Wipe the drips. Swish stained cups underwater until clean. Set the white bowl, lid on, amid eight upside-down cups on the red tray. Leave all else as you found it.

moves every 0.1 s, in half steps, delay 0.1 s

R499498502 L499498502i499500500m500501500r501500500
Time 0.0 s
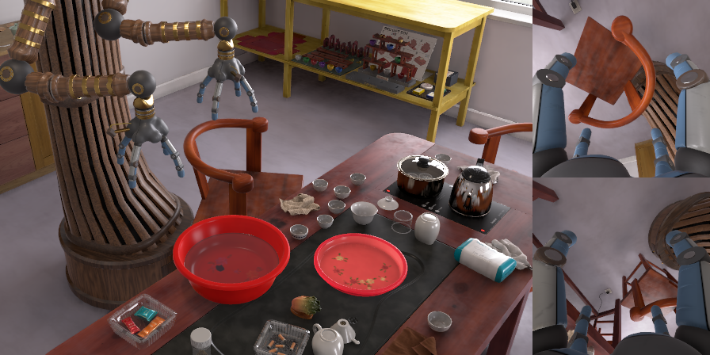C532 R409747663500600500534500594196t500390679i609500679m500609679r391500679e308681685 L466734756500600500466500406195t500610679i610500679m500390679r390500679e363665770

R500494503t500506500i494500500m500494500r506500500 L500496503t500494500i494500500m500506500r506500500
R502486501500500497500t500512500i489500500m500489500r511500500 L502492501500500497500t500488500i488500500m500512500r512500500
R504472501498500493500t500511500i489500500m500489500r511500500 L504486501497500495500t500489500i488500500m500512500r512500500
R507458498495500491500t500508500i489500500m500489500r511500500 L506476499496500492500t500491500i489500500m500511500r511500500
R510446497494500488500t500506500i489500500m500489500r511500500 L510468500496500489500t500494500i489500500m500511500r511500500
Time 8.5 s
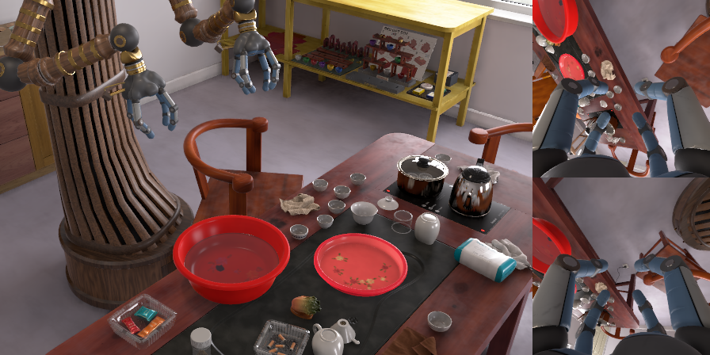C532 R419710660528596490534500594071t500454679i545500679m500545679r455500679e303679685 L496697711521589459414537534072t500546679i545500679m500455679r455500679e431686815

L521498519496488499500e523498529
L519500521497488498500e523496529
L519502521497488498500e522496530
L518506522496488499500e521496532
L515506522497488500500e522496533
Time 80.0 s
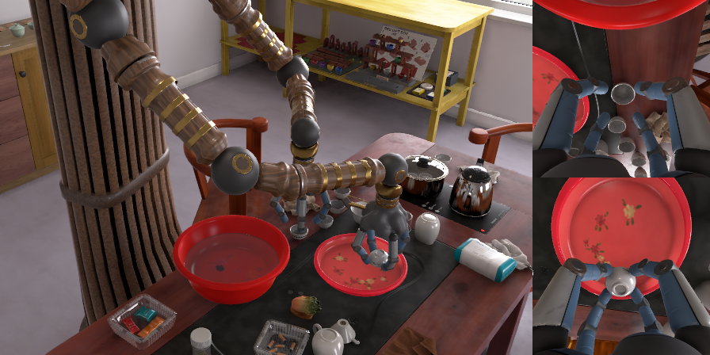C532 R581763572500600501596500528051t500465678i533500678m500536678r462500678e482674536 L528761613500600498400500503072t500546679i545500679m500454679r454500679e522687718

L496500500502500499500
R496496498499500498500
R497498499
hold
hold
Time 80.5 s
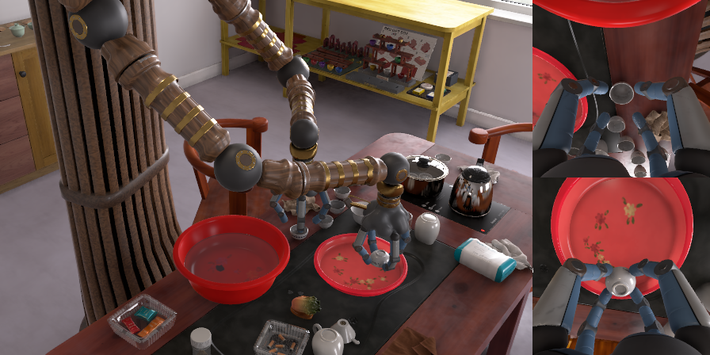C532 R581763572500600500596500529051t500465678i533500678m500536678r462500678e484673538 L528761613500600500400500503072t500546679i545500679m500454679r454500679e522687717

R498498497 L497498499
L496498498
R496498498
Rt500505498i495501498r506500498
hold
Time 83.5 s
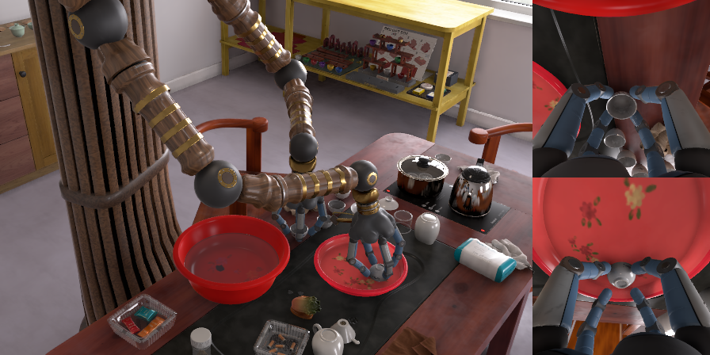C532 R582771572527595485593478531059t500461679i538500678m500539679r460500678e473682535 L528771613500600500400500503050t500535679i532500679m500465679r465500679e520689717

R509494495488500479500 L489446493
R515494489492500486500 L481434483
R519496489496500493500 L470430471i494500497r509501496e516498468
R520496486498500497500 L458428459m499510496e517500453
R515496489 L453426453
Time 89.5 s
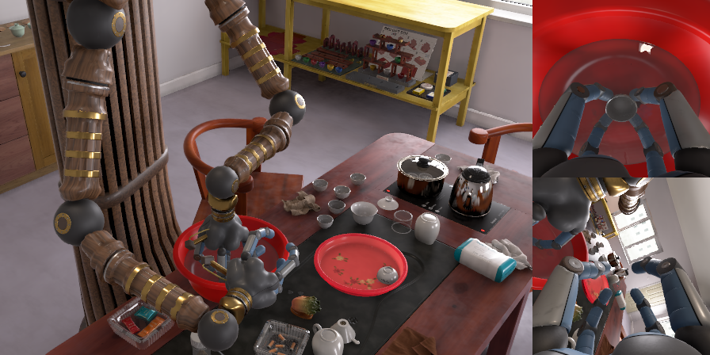C532 R507724528541500591584462462059t500461679i539500679m500539679r460500679e396701524 L475769561500600500400500503047t500533679i532500678m501466679r467499679e517691657

L548498507e521490516
L540498530
L521498545
L496500550
L472500544
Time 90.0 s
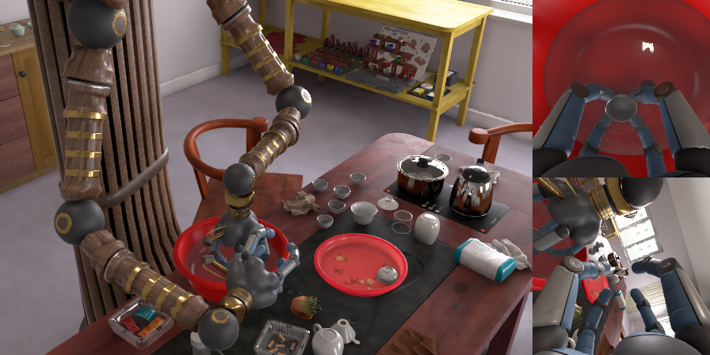C532 R507724528541500591584462462059t500461679i539500679m500539679r460500679e396701524 L485769566500600500400500503047t500533679i532500678m501466679r467499679e521690663

L458500526e491508505
L452500500
L455500482
L468500477
L482498480
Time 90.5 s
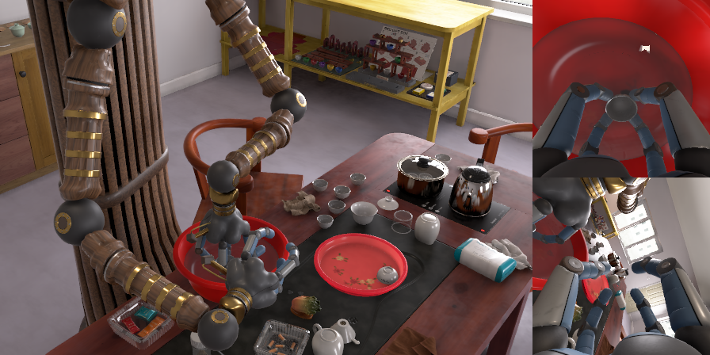C532 R507724528541500591584462462059t500461679i539500679m500539679r460500679e396701524 L474769568500600500400500503047t500533679i532500678m501466679r467499679e518693663

L494498490
hold
hold
L498498501
hold
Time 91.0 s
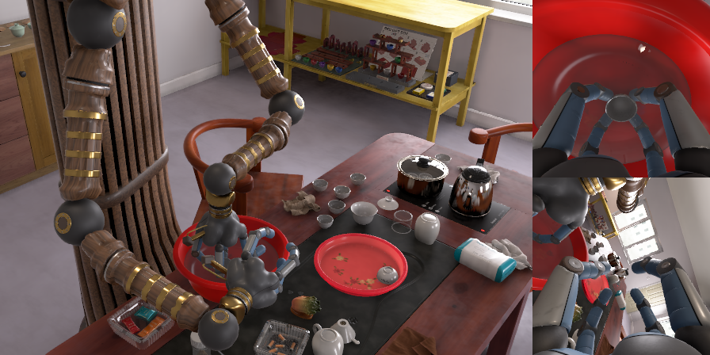C532 R507724528541500591584462462059t500461679i539500679m500539679r460500679e396701524 L473769566500600500400500503047t500533679i532500678m501466679r467499679e516693660

hold
L500500504
hold
hold
Ri501500500m500501500 L501498502
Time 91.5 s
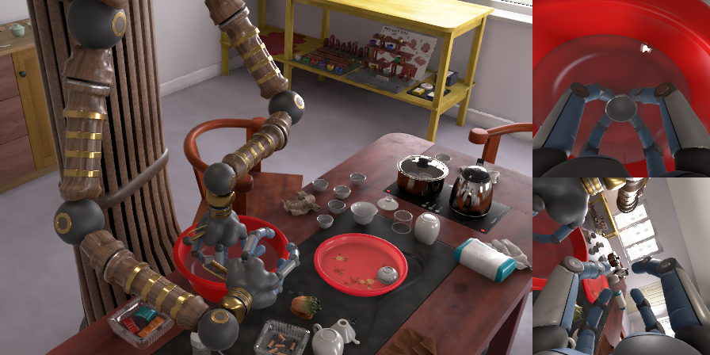C532 R507724528541500591584462462059t500461679i539500679m500539679r460500679e396701524 L473769566500600500400500503047t500533679i532500678m501466679r467499679e516693660

R502498508t500494500i506500500m500507500r494500500 L502496499497500502500
R504498516 L502494496493502504500
R509498527t500495500i505500500 L506490494487504510500
R513498534 L509486492480504514500e515500542
R516498539 L512484489476504518500e515502554
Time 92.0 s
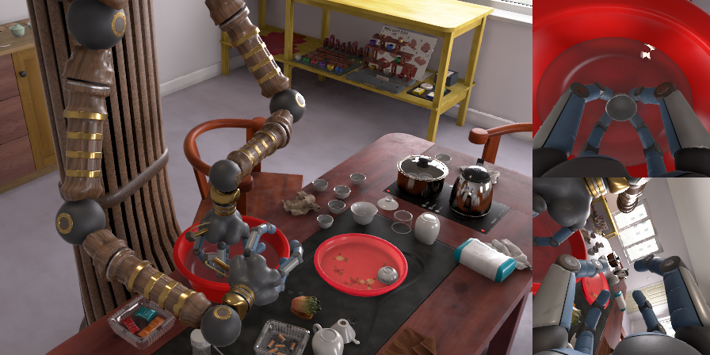C532 R509724531541500591584462462071t500455679i545500679m500545679r455500679e396702526 L474767564495600493400495505047t500533679i532500678m501466679r467499679e517693664

R514498536 L513482483472504520500e510504561
R509498525 L510480485471504521500e504506564
R504498516 L509478488471504521500
R500498509 L505476493471504521500
L504472495471502521500
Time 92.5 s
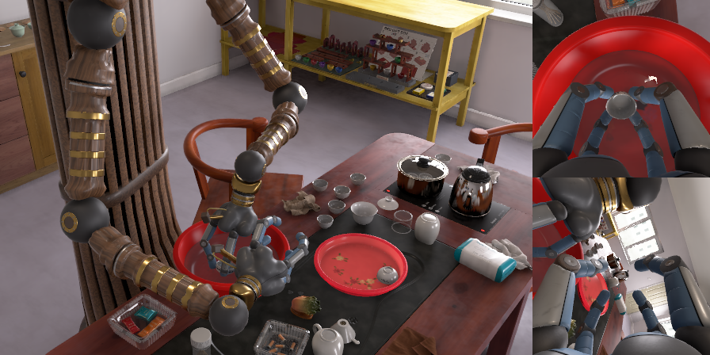C532 R512724538541500591584462462072t500454679i545500679m500546679r454500679e397704530 L476762559476592468403479512047t500533679i532500678m501466679r467499679e519694680

L502470499469500522500
L499468503468500521500e492502567
L502466503470498520500
L505464504470498520500
L507462505469496518500
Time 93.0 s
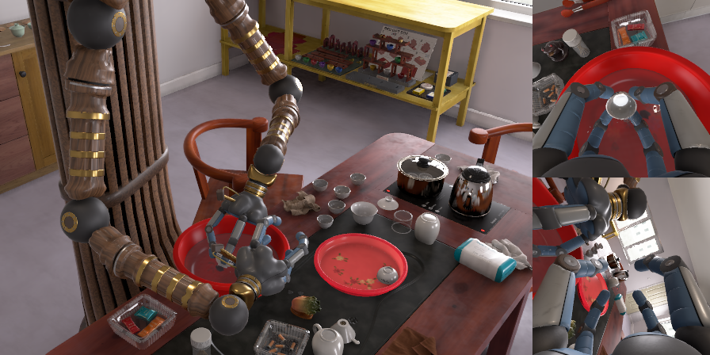C532 R512724538541500591584462462072t500454679i545500679m500546679r454500679e397705530 L476753557460573444408465520047t500533679i532500678m501466679r467499679e517696699

L510460506468496516500
L511460507468496516500
L515458510468496516500
L516458512467494514500
L516460512467494514500
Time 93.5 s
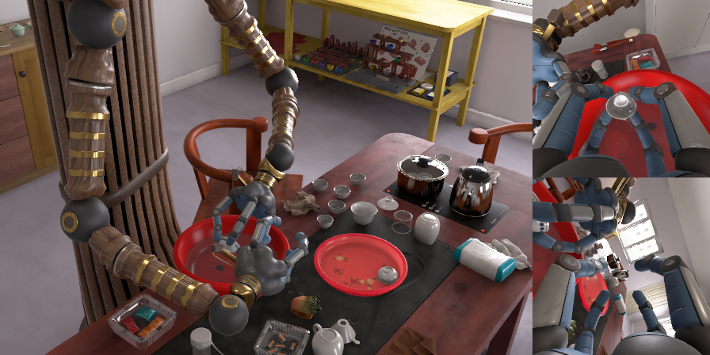C532 R512724538541500591584462462072t500454679i545500679m500546679r454500679e397704530 L479741558454546424413459528047t500533679i532500678m501466679r467499679e514695714

L517462513466494513500
L518462515466492513500
L521460516465492511500
L521460513466494510500
L524468509472496507500
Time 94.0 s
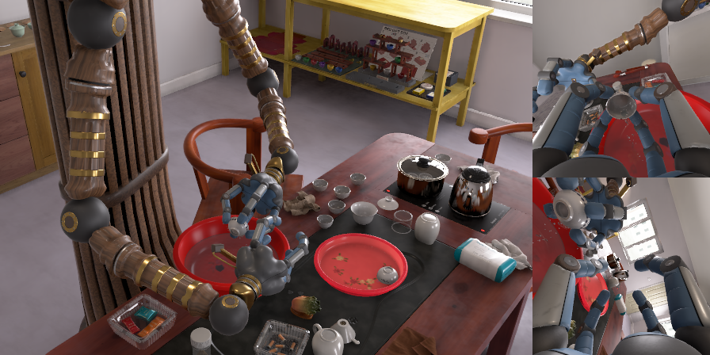C532 R512724538541500591584462462072t500454679i545500679m500546679r454500679e397704530 L485729561457515411415460534047t500533679i532500678m501466679r467499679e498699724

L524476505478498506500
L531484501486498503500
L535490496494498501500
L539496492
L549498488498500501500
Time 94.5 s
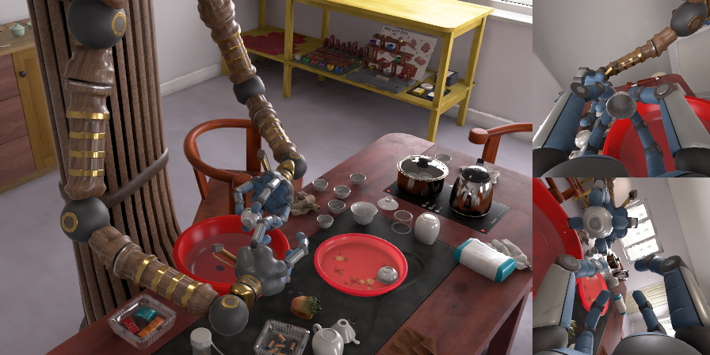C532 R512724538541500591584462462072t500454679i545500679m500546679r454500679e397704530 L494724561459501409416462538047t500533679i532500678m501466679r467499679e486705722

L564500487
L573500483
L577498482
L571498483
L553498488
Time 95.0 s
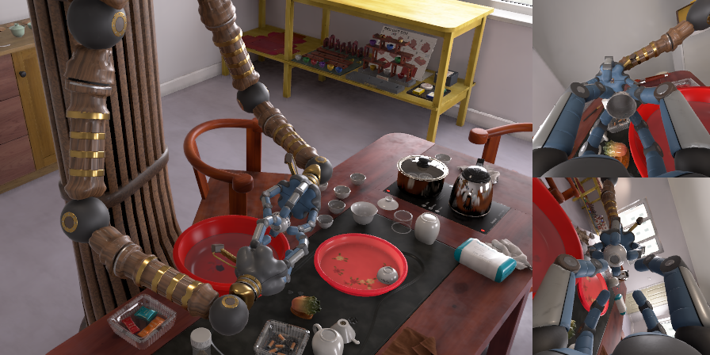C532 R512724538541500591584462462072t500454679i545500679m500546679r454500679e397704530 L513724556458500409416462539047t500533679i532500678m501466679r467499679e490707711

L533498493
L515498498
hold
hold
hold
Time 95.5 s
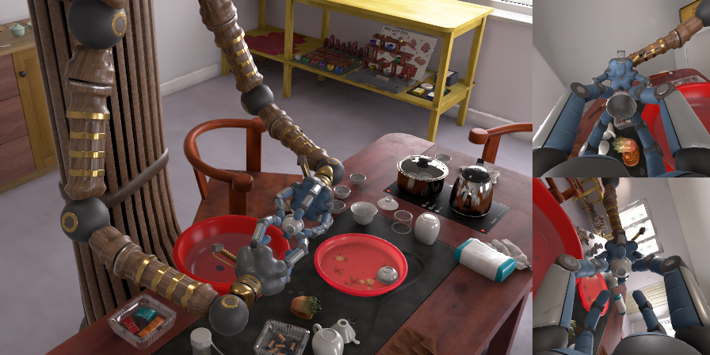C532 R512724538541500591584462462072t500454679i545500679m500546679r454500679e397705530 L519724555459500409416462538047t500533679i532500678m501466679r467499679e494706706

hold
R499498503
L498498504
hold
hold
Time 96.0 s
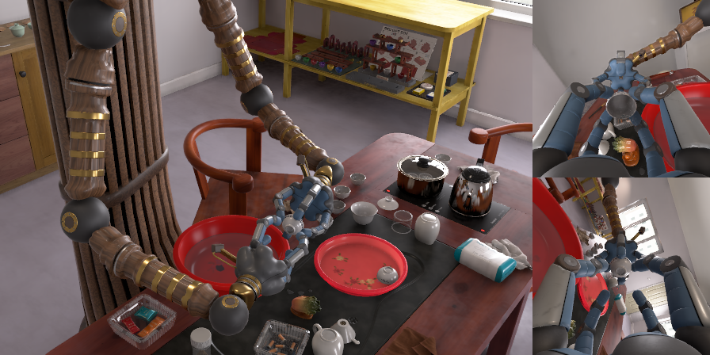C532 R512724538541500591584462462072t500454679i545500679m500546679r454500679e397705530 L519724555459500409416462538047t500533679i532500678m501466679r467499679e493707706

hold
hold
R502498512t500501500i497500500m500499500r502500500
R508498526t500502500i496500499m500497500r504500499
R515498538t500505499i492500498m500493498r508500498e503506514
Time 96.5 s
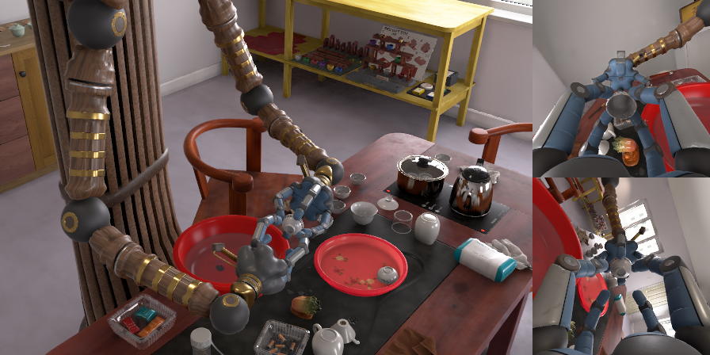C532 R512724540541500591584462462071t500455679i544500679m500545679r455500679e397705531 L519724555459500409416462538047t500533679i532500678m501466679r467499679e493707706

R520498546t500501500i499500500m500499500r501500500e504508516
R520500546t500503499i496500499m500496499r505500499e506508519
R516500539t500499501i503500501m500501501r497500501e508508518
R510498529m500501501e505506513
R504498519r497500501e504504507
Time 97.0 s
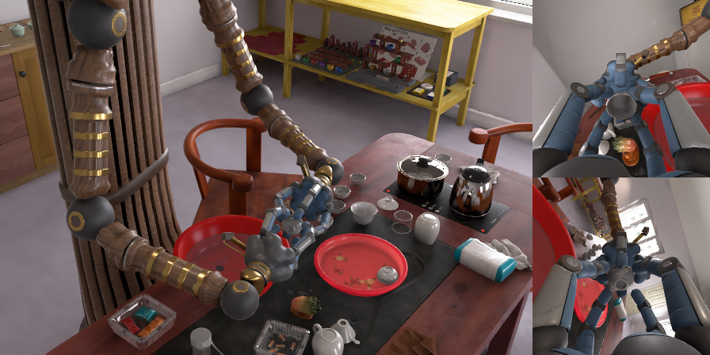C532 R517724550541500591584462462064t500458679i541500678m500541678r459500678e398707536 L519724555459500409416462538047t500533679i532500678m501466679r467499679e493707706

R500498509e503500501
hold
hold
hold
Rt500506500i495500500m500495500r505500500
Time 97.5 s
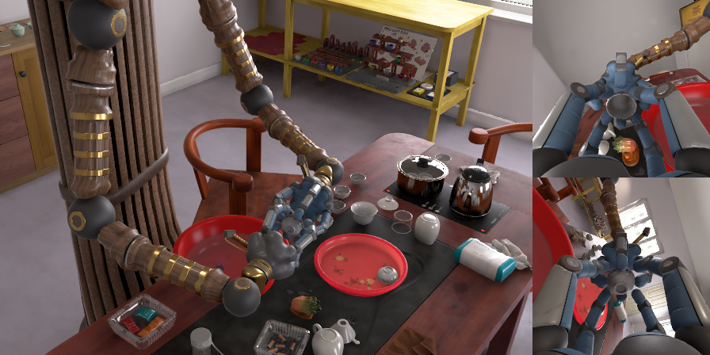C532 R518724552541500591584462462066t500457679i542500679m500542679r457500679e398708537 L519724555459500409416462538047t500533679i532500678m501466679r467499679e493707706

R498498501501500502500
Rt500506500i495500500m500495500r506500500
R499498503499500498500t500506500i495500500m500495500r506500500
Rt500506500i495500500m500495500r506500500
Rt500501500i495500500m500495500r506500500
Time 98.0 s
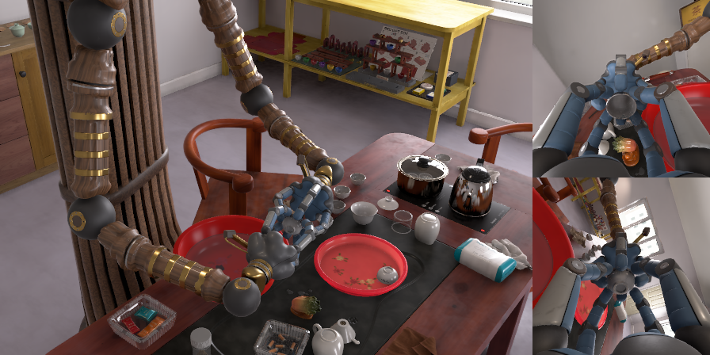C532 R518724552541500591584462462052t500465679i536500679m500536679r464500679e399708537 L519724555459500409416462538047t500532679i532500678m501466679r467499679e493707706

Ri495500500m500494500r502500500
Ri494500500m500499499r501500499
Rt500506498i496500498m500496498r506500498 Lt500495498i495500498m499508497r506501498
Rt500509497i493500496m500492496r511500496 L498500501499500498500t500498499i498500499m500503499r502500499
L498500501498500497500t500501500i501500500m500499500r499500500
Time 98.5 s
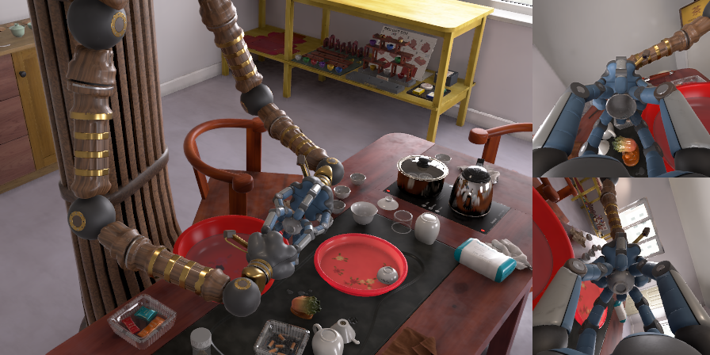C532 R518724552541500591584462462049t500465679i532500679m500534679r466500680e399708537 L519724555459500409416462538047t500533679i533500678m501466679r466499679e493707706

Lt500501500i501500500m500499500r499500500
R498498501m499492497r509500496 L498498504t500502500i502500500m500498500r498500500
R496498498 L500498509501500502500t500502500i502500500m500498500r497500500e510494506
R493498492 L503498514t500506500i506500500m500495500r494500500
R491500484 L508500523502500499500t500510499i511500500m499490499r489501500
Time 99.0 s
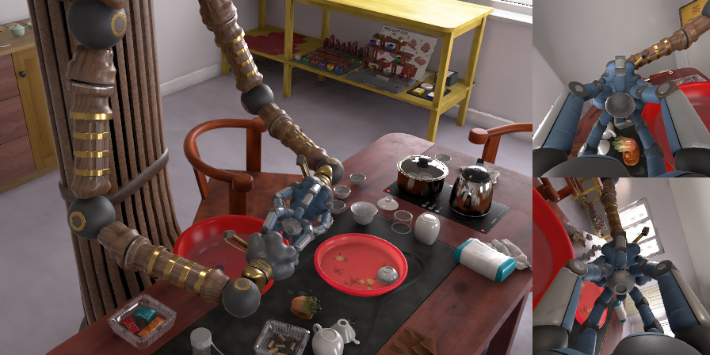C532 R518724551541500591584462462048t500466679i532500679m501534679r467500679e399707537 L519724556459500409416462538053t500536680i536500679m501463680r464499679e494706707

R492502482496500498500 L512500533503498498500t500509499m499492499r492501500
R499506487488500495500 L516504544506494494500i506500500
R511510499483498494500 L520508551508490491500r498500500
R523514512476496491500 L521512557513486486500
R533518525471498489500 L522518559517482481500e505472578
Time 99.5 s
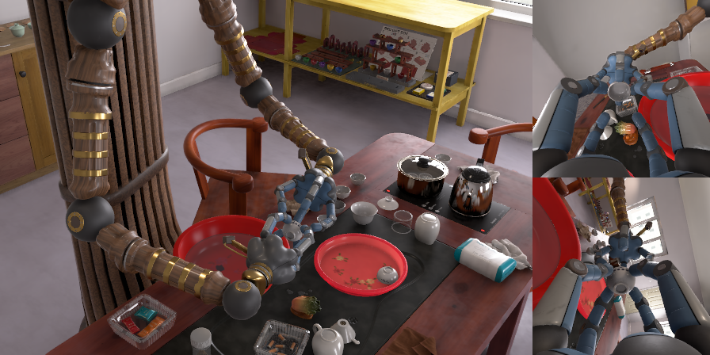C532 R518726548540507591583455467048t500466679i532500679m501534679r467500679e399706533 L524726566465507407411465530072t500546679i546500679m500454679r455500679e493704716

R538520531468500488500 L522520559520480482500
R539520533466500489500 L520520560522480483500
R539522533465500488500e508498491 L520520560522480483500
R539522533466502489500e508498493 L519522558523480484500
R536520530467504491500 L519520554523480487500
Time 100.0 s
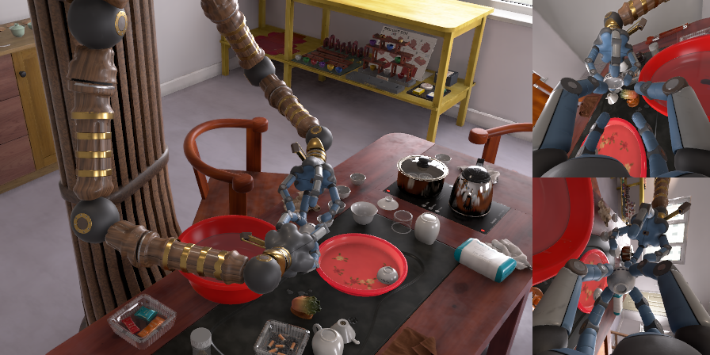C532 R529733556541530586577438485048t500466679i532500679m501534679r467500679e403705530 L531733582487530406403477506072t500546679i546500679m500454679r454500679e495694738

R533518530468504493500 L518516552521480488500e509462548
R532518528468504493500 L517516550522482490500e478486533
R533518530469504495500 L517518550523482492500
R536520530468506495500 L518520552527482494500
R537522532465506499500m498492497 L522520554529482495500e463512507
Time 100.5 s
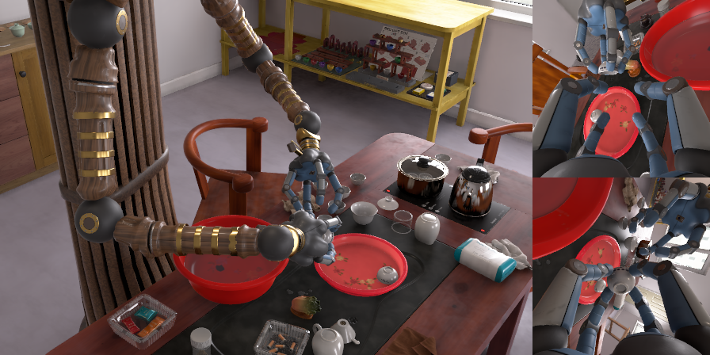C532 R540740563545551573573432503048t500466679i532500679m501534679r467500679e405705530 L537739596507550414402487485072t500546679i546500679m500454679r454500679e492687751

R537522532464508502500 L524522555533484497500e500492512
R539522533465508504500 L524522555534486499500e525482511
R540522535467508507500 L524522555533488502500e525486504
R540522535466508510500 L524520553534490504500e525494495
R538520534468508513500 L523518552535494505500
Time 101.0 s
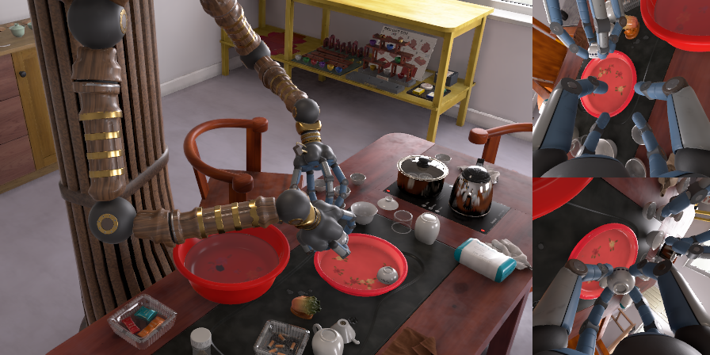C532 R551747571546573551576438520048t500466679i532500679m500534679r467500679e413704529 L544746612518573434405495469072t500546679i546500679m500454679r454500679e491685754

R535520529472506516500 L521518548532496507500
R532520528475506517500e586470477 L519518545530498508500
R531518526477506516500e591464478 L518518543529502506500e541490483
R533516525478504517500 L519516542529502506500e535496480
R531518526479502519500 L518516543530504508500e541492479
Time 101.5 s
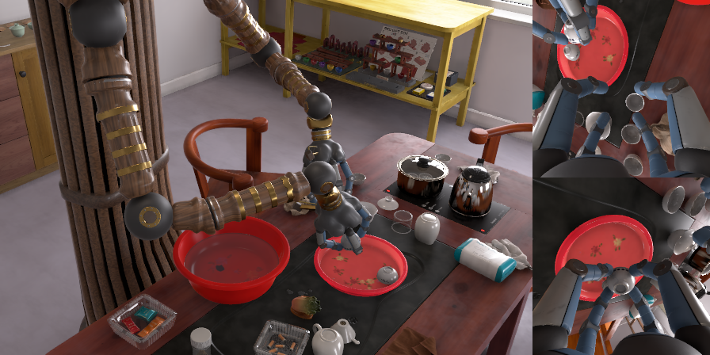C532 R561754578535589528586457529048t500466679i532500679m500534679r467500679e435698524 L550752626514589458406499467072t500546679i546500679m500454679r454500679e500682752

R532518528480502521500 L518518543528506509500e551482480
R534518527481500523500 L519518545527506507500e555476483
R534518527482498522500 L519518545529506506500
R534518527482498522500 L520518544529508506500
R533516525482498522500 L519518542529508506500
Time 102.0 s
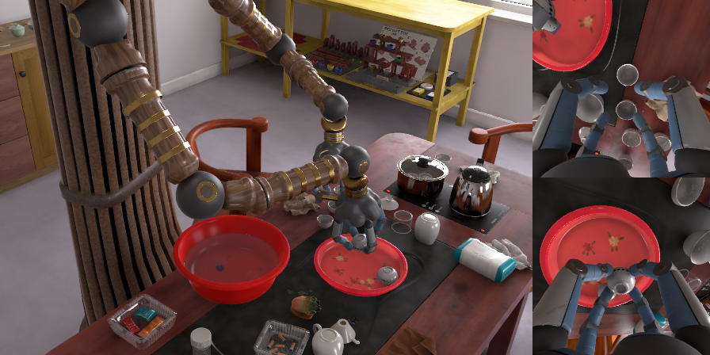C532 R570760585515598511592482535048t500466679i532500679m500534679r467500679e464686529 L556757639505598482404500472072t500546679i546500679m500454679r454500679e512678748

R532514523484498521500 L515516538526508506500
R522510518490498515500 L511510528518506503500
R510504510493498508500 L505504518511504503500
R502500503
L497498499
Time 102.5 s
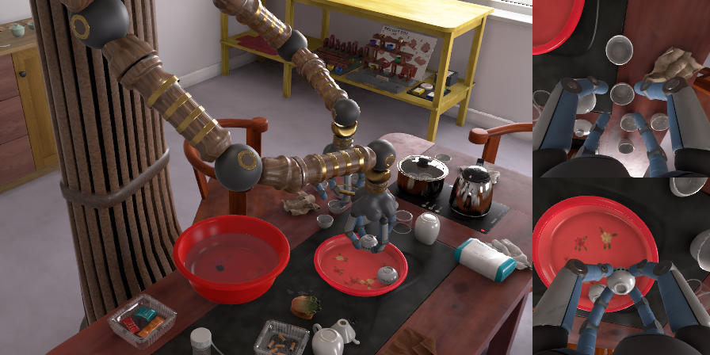C532 R576763590500600500593500538048t500466679i532500679m500534679r467500679e484676542 L560761648500600499403500477072t500546679i546500679m500454679r454500679e521673744

Ri493498497 L497498499502500499500
R496500498500500500500
hold
L499500498
hold
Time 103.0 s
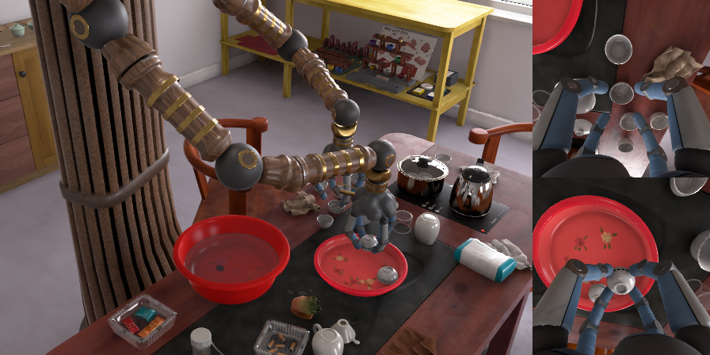C532 R576764590500600500593500538048t500466679i532500679m500534679r467500679e484675542 L560761648500600500403500477072t500546679i546500679m500454679r454500679e522673744

R496496498 L497498499
hold
R496498498
hold
hold
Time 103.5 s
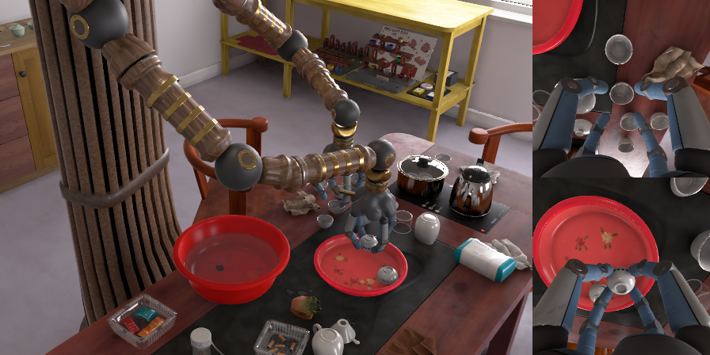C532 R576763590500600500593500538048t500466679i532500679m500534679r467500679e484675542 L560761648500600500403500477072t500546679i546500679m500454679r454500679e522673744

R497506499 L497506499t500498500i498500500m500502500r502500500
R499516498 L497516499t500498499i496500499m500503499r504500499
R499528498 L496528500t500495499i492500498m500507498r508500498e501506493
R497536499 L497536502t500499500i499500500m500501500r501500500e500508491
R497538499 L498536501t500497499i496500499m500504499r504500499e497510490
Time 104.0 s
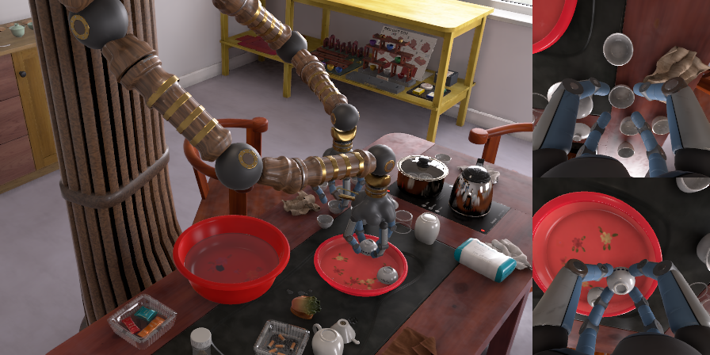C532 R576768589500600500593500538048t500466679i532500679m500534679r467500679e484676544 L559766648500600500403500477064t500542678i541500678m500459677r459500678e521674743

R497530499 L497532499t500501501i503500501m500498501r497500501
R497518499 L496522498m500498501
R497508499 L496510500t500502501
R497502499 L498502501
hold
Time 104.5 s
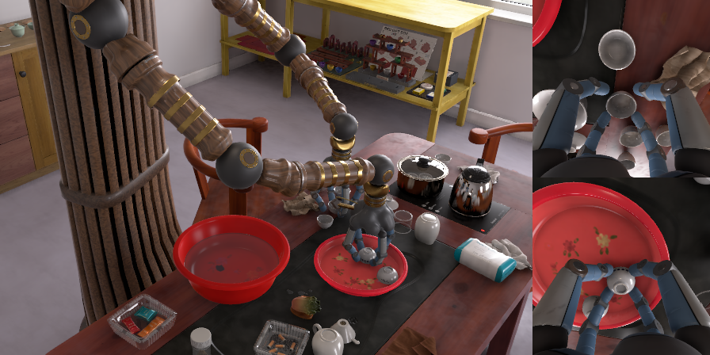C532 R576775589500600500593500538048t500466679i532500679m500534679r467500679e484677547 L559772648500600500403500477067t500543679i543500678m500457679r457500679e520676741

hold
L497498499
hold
hold
L496496498
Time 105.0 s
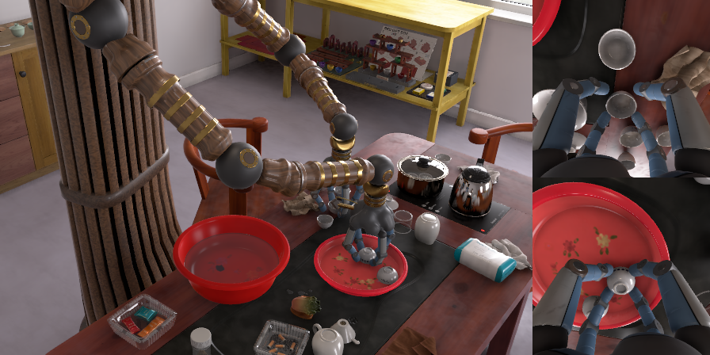C532 R576775590500600500593500538048t500466679i532500679m500534679r467500679e484677547 L559773648500600500403500477067t500543679i543500678m500457679r457500679e520676741

L497496495
hold
L497498499
hold
hold
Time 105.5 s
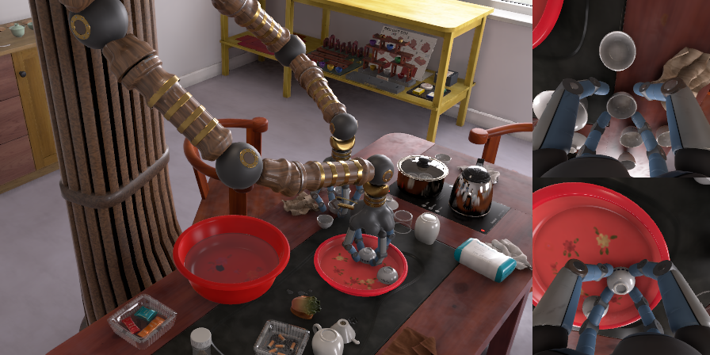C532 R576775590500600500593500538048t500466679i532500679m500534679r467500679e484677547 L559772648500600500403500477067t500543679i543500678m500457679r457500679e520676741

R497498499500502500500t500503499i497499499m499496499r505501499 Lt500495500i496500500m500504500r505500500
R497498499500504500500t500501500i499500500m500499500r501500500 L497498499500502500500
R497498499500502496500t500499500i501500500m500501500r499500500 Lt500495500i496500500m500505500
R496496500497498490500t500498500i502500500m500502500r498500500 L497498499500498500500t500495500i496500500m500505500r505500500
R493492499493498483500t500498499i502500499m500502499r498500499 Lt500495500i496500500m500505500r505500500
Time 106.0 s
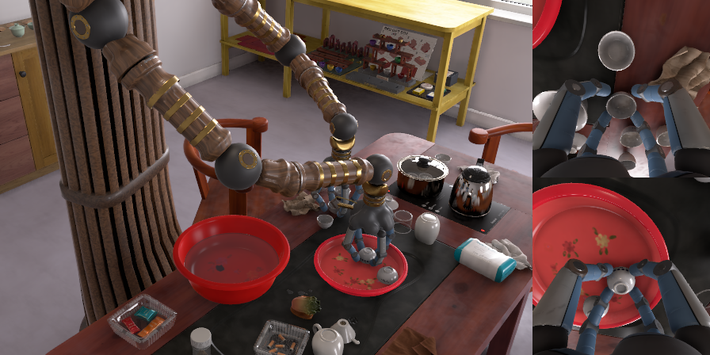C532 R576774590502600499593499536050t500465680i534500679m500535679r465500680e484678546 L559772648500600500402500478057t500538679i539500678m500461679r462500679e520676741

R493490499490500478500t500497500i503500500m500503500r497500500e472516475 Lt500495500i496500500m500505500r505500500
R494488501489500472500i503500500m500502500r497500500 Lt500495500i496500500m500505500r505500500
R494488501487500468500r498500500 Lt500495500i496500500m500505500r500501500
R496488500486500467500 L499494498t500498499i497500499m500503499r503500499
R499488498487500468500i501500500 L500490500t500496497i493500497m500508496r508500496
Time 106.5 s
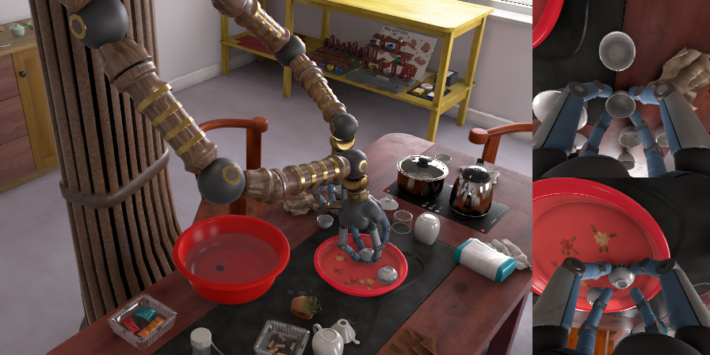C532 R576772589526596489590480538056t500462679i537500679m500538679r462500679e475684540 L559772648500600500403500477047t500532680i536500679m500466680r465500679e520676741

R507492496491500475500t500500499 L498480501r509500496
R515494494492500482500 L496470498r508500497
R524496489496500489500 L492460493m500506497
R529496486 L486452487501502497500r507499498e514486501
R531496482499500498500 L477448476500502496500e514488497
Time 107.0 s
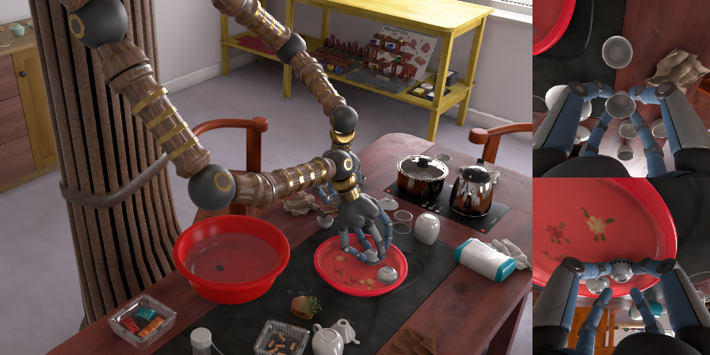C532 R581770588542589482586468540056t500462679i538500679m500538679r462500679e469687538 L558765647500600500403500477047t500532678i535501678m500466678r467500678e521675742

R531498485 L467450466498502497500e511496491
R527498487 L457452458498502497500
R524496489 L449454451499504494500
R512494493 L446454446499504494500
R503488494e511488496 L447456447497504495500
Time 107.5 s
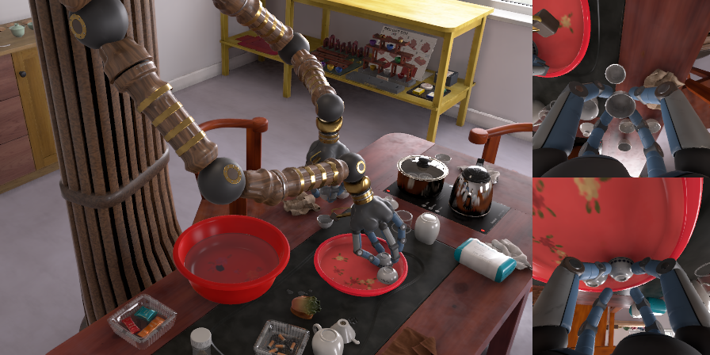C532 R589770584542589481586468540056t500462678i538500679m500538679r462500679e475684540 L548752636505600498402505480047t500532678i535501678m500466678r467500679e523674740

R496476498502500499500 L445456448497506495500
R487464498504500500500 L445456448499506494500e520508459
R474458492510498501500 L443460445499506494500e522510450
R465456479516498504500 L445466444499506494500e517514444
R453462467525500507500 L444474442498506497500e512518440
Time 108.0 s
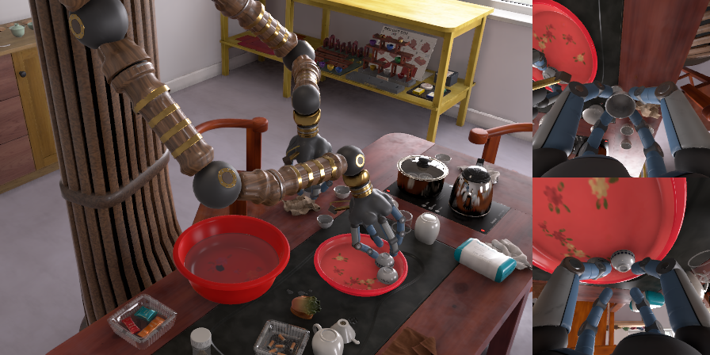C532 R586762583542590487586466539056t500462678i538500679m500538679r462500679e472683535 L534740622511599496402510485047t500532678i535501678m500466678r467500679e527677730

R445466460532500507500 L441482441499506498500e511520434
R441472458536500507500 L439490441501506497500e508522429
R442472455538502506500 L439494438501508497500e503522425
R439472454538502506500 L439498438500508500500e500522424
R439472454538502506500 L438500439501506502500e497522421
